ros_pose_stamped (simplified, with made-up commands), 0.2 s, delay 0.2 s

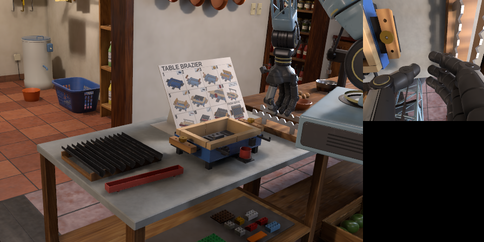R 415 -356 143, -2 -5 -100, -38 -92 6, 14, tips 0 -19 175, 30 18 178, 0 19 178, -30 17 178. Base. Camera -59 1109 599, 50 -80 -33, -84 -54 5
pose: {position: {x: 0.4150, y: -0.3559, z: 0.1433}, orientation: {x: 0.980, y: -0.195, z: -0.005, w: 0.027}}
gripper: {position: 0.0143}
thumb: {thumb_x: 0.0000, thumb_y: -0.0189, thumb_z: 0.1752}
index: {index_x: 0.0303, index_y: 0.0184, index_z: 0.1779}
middle: {middle_x: 0.0000, middle_y: 0.0187, middle_z: 0.1776}
ring: {ring_x: -0.0303, ring_y: 0.0174, ring_z: 0.1776}
base: {forward: 0.0000, left: 0.0000, turn_left: 0.000}

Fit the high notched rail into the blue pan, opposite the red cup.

pose: {position: {x: 0.4112, y: -0.4618, z: 0.1417}, orientation: {x: 0.988, y: -0.153, z: -0.004, w: 0.031}}
gripper: {position: 0.0157}
thumb: {thumb_x: 0.0000, thumb_y: -0.0210, thumb_z: 0.1756}
middle: {middle_x: 0.0000, middle_y: 0.0181, middle_z: 0.1776}
ring: {ring_x: -0.0303, ring_y: 0.0188, ring_z: 0.1777}
